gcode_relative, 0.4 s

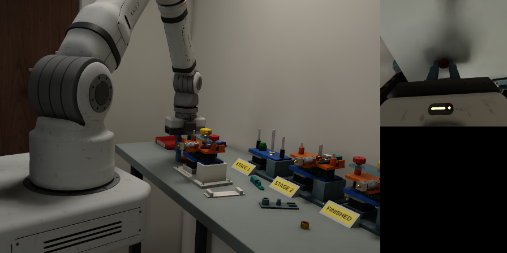R 514 242 17, 0 0 -100, 96 -29 0, 24. Base. Camera -233 -660 349, 63 75 -20, 77 -64 5

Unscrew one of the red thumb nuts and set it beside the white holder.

G91 G1 X0.1 Y-0.1 Z-0.8 A0.0 B0.0 C0.0 S38.8
